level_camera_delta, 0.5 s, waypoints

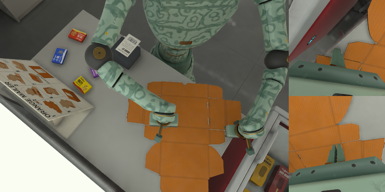R 94 904 161, 8 99 -7, -99 9 6, 4. L 415 957 127, 4 100 -1, -100 4 6, 0. Base. Camera 970, 1 95 32, 100 -1 0

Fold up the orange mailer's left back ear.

R527556488498501499496 L501506499499500500500 B500500500
